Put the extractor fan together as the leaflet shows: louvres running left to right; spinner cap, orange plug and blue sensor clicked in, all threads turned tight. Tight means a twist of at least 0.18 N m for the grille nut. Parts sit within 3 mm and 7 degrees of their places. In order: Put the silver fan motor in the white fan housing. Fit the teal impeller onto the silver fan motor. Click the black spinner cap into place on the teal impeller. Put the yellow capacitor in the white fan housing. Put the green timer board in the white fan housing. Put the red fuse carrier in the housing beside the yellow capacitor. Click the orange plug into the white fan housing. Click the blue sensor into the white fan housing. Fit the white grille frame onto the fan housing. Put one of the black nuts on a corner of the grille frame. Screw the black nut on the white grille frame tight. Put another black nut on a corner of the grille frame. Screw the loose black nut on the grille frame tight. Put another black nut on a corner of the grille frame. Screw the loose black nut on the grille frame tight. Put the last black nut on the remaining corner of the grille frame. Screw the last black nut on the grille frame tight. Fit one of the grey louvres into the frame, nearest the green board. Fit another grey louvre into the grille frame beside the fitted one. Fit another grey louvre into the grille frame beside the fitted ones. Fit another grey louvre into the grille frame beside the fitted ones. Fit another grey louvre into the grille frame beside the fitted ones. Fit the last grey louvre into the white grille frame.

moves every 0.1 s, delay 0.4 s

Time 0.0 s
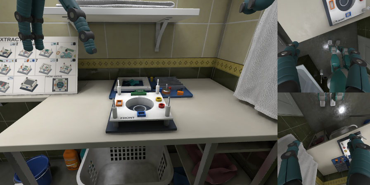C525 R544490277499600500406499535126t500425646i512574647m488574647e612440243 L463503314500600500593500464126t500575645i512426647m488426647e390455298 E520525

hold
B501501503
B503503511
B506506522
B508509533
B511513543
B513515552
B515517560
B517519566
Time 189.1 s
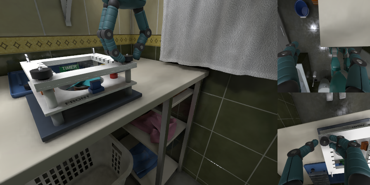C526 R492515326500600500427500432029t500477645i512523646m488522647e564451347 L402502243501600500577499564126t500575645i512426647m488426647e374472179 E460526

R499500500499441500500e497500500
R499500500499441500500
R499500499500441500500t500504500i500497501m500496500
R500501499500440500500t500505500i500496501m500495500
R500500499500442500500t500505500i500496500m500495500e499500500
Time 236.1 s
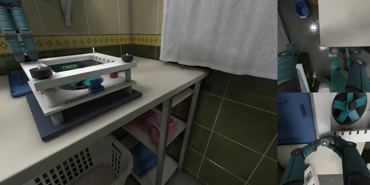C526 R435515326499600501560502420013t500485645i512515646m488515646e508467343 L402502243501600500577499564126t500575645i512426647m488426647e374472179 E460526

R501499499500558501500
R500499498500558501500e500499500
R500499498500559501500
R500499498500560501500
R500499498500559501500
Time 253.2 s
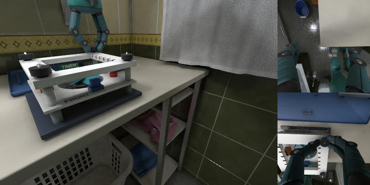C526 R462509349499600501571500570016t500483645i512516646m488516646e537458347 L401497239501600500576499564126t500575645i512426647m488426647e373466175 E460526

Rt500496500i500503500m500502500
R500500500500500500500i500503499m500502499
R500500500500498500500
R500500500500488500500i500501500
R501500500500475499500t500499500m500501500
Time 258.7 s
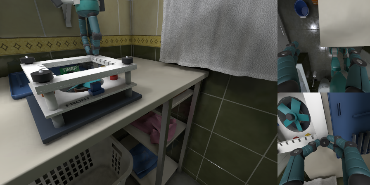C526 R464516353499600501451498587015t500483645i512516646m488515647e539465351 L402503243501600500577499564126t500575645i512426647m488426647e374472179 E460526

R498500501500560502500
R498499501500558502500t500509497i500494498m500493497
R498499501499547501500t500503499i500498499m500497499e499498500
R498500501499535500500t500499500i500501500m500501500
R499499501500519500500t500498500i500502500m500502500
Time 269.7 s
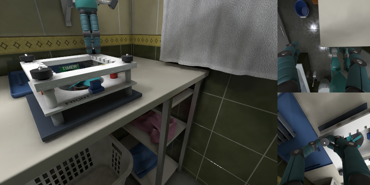C526 R463515354498600501526502404016t500484645i512517646m488516646e539465351 L402502243501600500577499564126t500575645i512426647m488426647e374472179 E460526

R500500499499559501500
R500500498499560501500e500498500
R500500498500560501500
R499500498500559501500
R499500498499559501500
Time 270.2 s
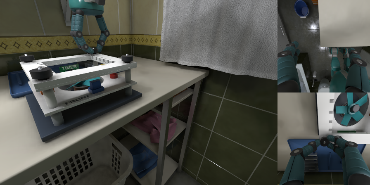C526 R464515354498600501425500434015t500484645i512517646m488515646e539465351 L402502243501600500577499564126t500575645i512426647m488426647e374472179 E460526

R499500499499560501500e499498500
R498500499499560501500
R498500499500560501500
R498500499500559501500
R498500499500559501500e499498500
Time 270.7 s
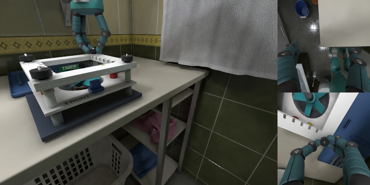C526 R464515354499600501408498538015t500484645i512516646m488515646e539465351 L402502243501600500577499564126t500575645i512426647m488426647e374472179 E460526

R498500500500560501500
R498500500500560501500
R498500501500560501500e498499500
R498500501500560502500
R498499501500558502500t500509496i500494498m500493497
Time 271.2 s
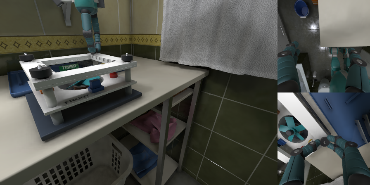C526 R463515353499600501493499600015t500484645i512517646m488515646e539464351 L402502243501600500577499564126t500575645i512426647m488426647e374472179 E460526

R499500501500547501500t500503499i500498499m500498499
R499500501500534500500t500499500i500501500m500501500e498498500
R499500501500518500500t500498500i500502500m500502500
R500500501500506500500t500496500i500503500m500503500
Rt500495500i500504500m500503500
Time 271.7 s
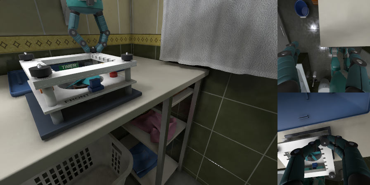C526 R462509349498600501585501553015t500484645i512517646m488516646e538458347 L401497239501600500576499564126t500575645i512426647m488426647e373467175 E460526

R500500500500500500500m500503500
R500500500500498500500t500498500i500501500
R500500500500488500500t500498500m500502500
R500500500500474500500
R501500499500459499500
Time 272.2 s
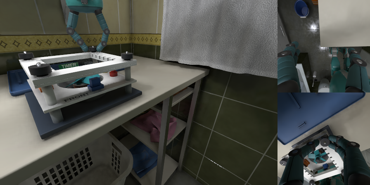C526 R462509350499600501595501532024t500479645i512521646m488520647e537457347 L401496239501600500576499564126t500575645i512426647m488426647e373466175 E460526

R501501499501447499500
R501500499501442499500i500501500e501499500
R501500500500441499500
R501500500500441499500
R501500500500440499500
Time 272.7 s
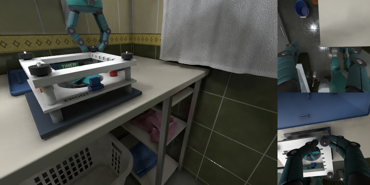C526 R462509349499600501570500571028t500477645i512522646m488522647e537458347 L401496239501600500576499564126t500575645i512426647m488426647e373466175 E460526

R500500500500440499500e501499500
R500500500500440499500
R501500501500440499500
R501500501500441500500
R500500501500440500500e501499500
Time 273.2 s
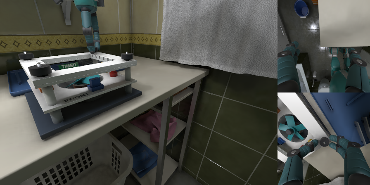C526 R462509349499600501467498595029t500477645i512523646m488522647e538459347 L401496239501600500576499564126t500575645i512426647m488426647e373466175 E460526

R500500501501440499500
R500500501501440499500
R500500501500441499500
R500500501500441499500e500499500
R499500500501440499500
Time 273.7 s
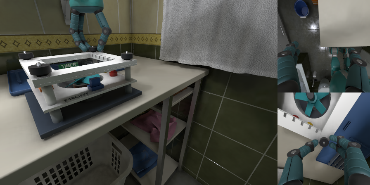C526 R462509350498600501401498511029t500477645i512523646m488522647e538459347 L401496239501600500576499564126t500575645i512426647m488426647e373466175 E460526

R499500500501440499500
R499500500500440499500
R499500501500441499500e499500500
R499500500500441499500
R499500500501440499500
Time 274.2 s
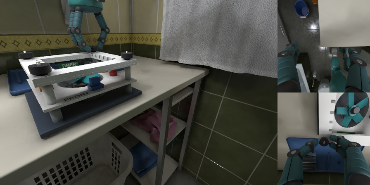C526 R462508350499600502446501416029t500477645i512523646m488522647e538459347 L401496239501600500576499564126t500575645i512426647m488426647e373466176 E460526

R499500499501440500500t500503500i500497500m500496500e500500500
R500501499500441499500t500504500i500496500m500495500
R500500500500443499500i500496500m500495500
R499500500500453499500t500504500i500496500m500495500e499499500
R499500500500468500500t500504500i500496500m500495500
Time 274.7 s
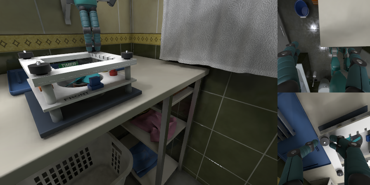C526 R462508350499600502552502415029t500477645i512523646m488522647e537459347 L401496239501600500576499564126t500575645i512426647m488426647e373466176 E460526

R500500500500494500500t500504500i500501500m500500499
R500500501500519501500t500499501i500499500m500499500
R500500501500540501500t500509497i500492498m500491497
R501500501500553501500t500518492i500484495m500483494e500499500
R501500500500558500500t500519491i500484494m500482493
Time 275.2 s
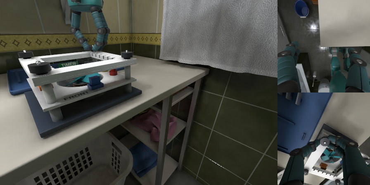C526 R461508350499600501598501479018t500482645i512519647m488516647e537459347 L401495239501600500576499564126t500575645i512426647m488426647e373466176 E460526

R500500500500558501500t500521489i500484493m500482492
R500500500500559501500t500523487i500483492m500481491e500498500
R501499500499559501500t500524487i500482492m500480491
R500499499499559501500
R500499499500559501500e500499500
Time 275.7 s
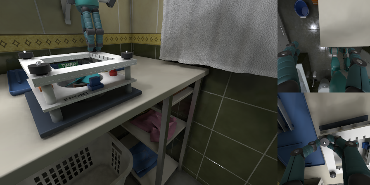C526 R462508350499600502548502413014t500484645i512516646m488515646e537459347 L401496239501600500576499565126t500575645i512426647m488426647e373466176 E460526

R500499499500559501500
R500499499500558501500
R500499499500559501500e500498500
R499499498499559501500
R499499498499559501500
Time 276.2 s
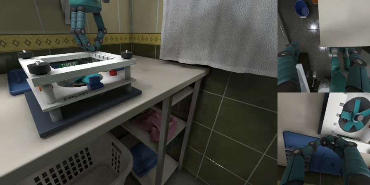C526 R462508350499600502444501417014t500484645i512516646m488514646e538459347 L401496239501600500576499564126t500575645i512426647m488426647e373466176 E460526

R499499499500559501500e500496500
R498499499500559501500
R498499499500558501500
R498499499500554501500
R498499499500549501500
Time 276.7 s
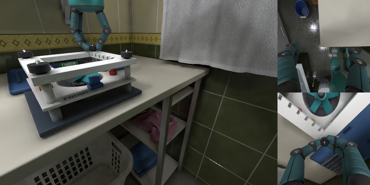C526 R463508350499600501401499513014t500484645i512515646m488515646e538459347 L401495239501600500576499564126t500575645i512426647m488426647e373466176 E460526

R498499499500544501500e500496499
R498499500500541501500
R498499500500538501500
R498499500500534501500
R498499500500531501500
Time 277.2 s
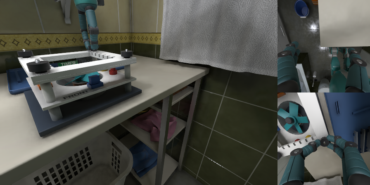C526 R462508349499600501457499590014t500485644i512516646m488515646e538458347 L401495239501600500576499565126t500575645i512426647m488426647e373466176 E460526

R499499500500528501500
R499499500500524501500
R499499500500522500500
R499499501500520500500
R499499501500517500500
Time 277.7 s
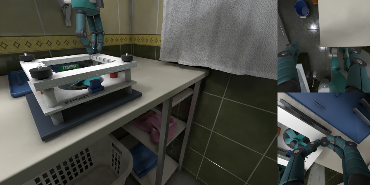C526 R463515353499600501520499598014t500485644i512516646m488515646e539464351 L402502243501600500577499564126t500575645i512426647m488426647e374472179 E460526

R500499500500510501500m500477490
R500499500500504501500
R500499500500502500500
hold
R500499500500503500500
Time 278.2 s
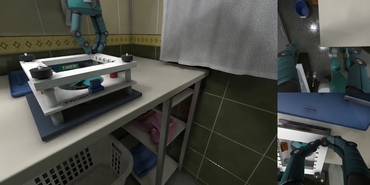C526 R463515353499600501552499585014t500485644i512515646m488516646e538465351 L402502243501600500577499564126t500575645i512426647m488426647e374472179 E460526

R500499500500511500500e501495500
R500499500500520500500
R500499500500524500500
R500500500500523500500
R501500499500515500500i500485494m500475489
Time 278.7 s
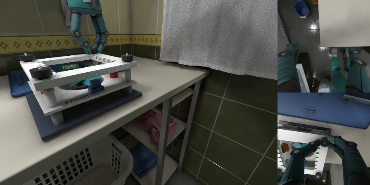C526 R463515353499600501555499583014t500485644i512515646m488516646e538465351 L402502243501600500577499564126t500575645i512426647m488426647e374472179 E460526

hold
Rt500523488i500489495m500474488
hold
Rt500518492i500492496m500480492
R501500498t500506498i500497499m500493498
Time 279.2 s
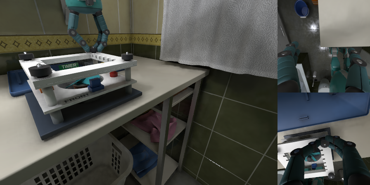C526 R461509350499600502579499561013t500485644i512512645m488518647e537458347 L401497239501600500576499564126t500575645i512426647m488426647e373466175 E460526

R501498499t500499500i500501500m500501500
R501491499t500498500i500502500m500502500
R501483501500498501500t500499500i500501500m500498499
R504483510503489503500t500509497i500492498m500491497
R507491520505477504500t500517493i500487495m500484494
R510504527507468505500t500524488i500481492m500480492
R511516529508463504500t500494503i500504502m500503502
R509526528509461502500t500497503i500501502m500502502e519508500
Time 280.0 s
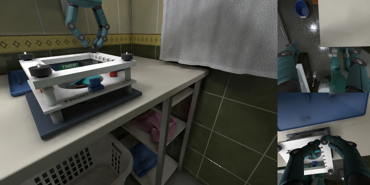C526 R462504351498600502577500563016t500483645i512514646m488519647e537457347 L401497239501600500576499564126t500575645i512426647m488426647e373466175 E460526

R505531527509460500500t500489506i500508504m500507504e512510500
R500531528508460498500t500494503e503511500
R495527531507460496500
R490523535505460493500
R487517537503461491500
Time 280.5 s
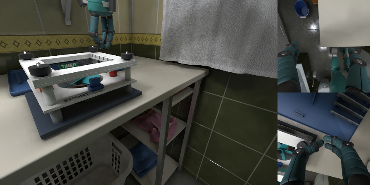C526 R466511366487598512525492597000t500492643i512507645m488509644e547458347 L401496239501600500576499564126t500575645i512426647m488426647e373466175 E460526

R486507535500465492500i500501500
R487501531498470492500
R490498523498478494500
R493499514498486496500
R497501507
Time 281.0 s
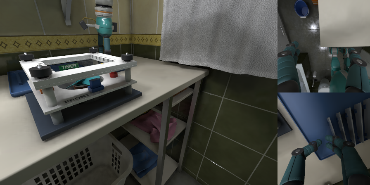C526 R461524384489599511453485587009t500486645i512512647m488512646e539465347 L401497239501600500576499564126t500575645i512426647m488426647e373467175 E460526

R499503502
R500503500
R500502500
hold
R500501500
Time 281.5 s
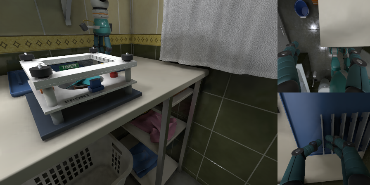C526 R458524393495600505429493570009t500486645i512513647m488512646e520466344 L401497239501600500576499564126t500575645i512426647m488426647e373467175 E460526

hold
hold
hold
R501504499
R501508499
R501510500
